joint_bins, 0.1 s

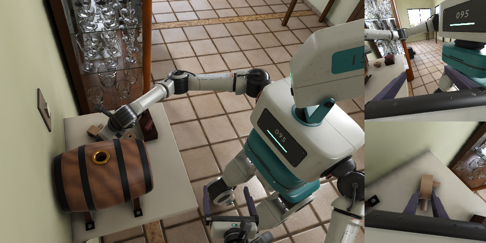R joints 75 38 -63 69 -138 97 80, 640 -411 20, 27 -42 -87, -85 -53 0, 35. L joints 47 36 -38 98 -54 90 -62, 356 38 111, -48 -82 -32, -87 49 5, 128. Torso joints 306. Base. Camera 747 251 964, -37 -49 -79, -87 49 10

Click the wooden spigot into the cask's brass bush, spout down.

130 127 128 128 128 129 127 0 130 128 128 129 126 127 127 175 128 128 128 128
